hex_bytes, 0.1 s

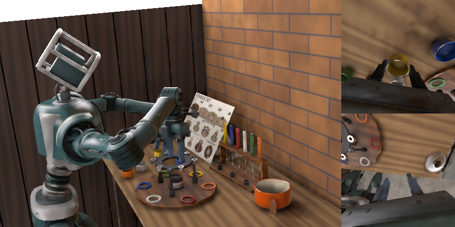R -23 526 1355, -1 100 -1, 65 -1 -76, 46. L -113 741 1982, -22 97 -14, 54 0 -84, 56. Base. Camera 803, -2 27 96, 100 8 0

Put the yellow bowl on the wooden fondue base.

80080080080080080094F7E790778B7CF81975693F800800800
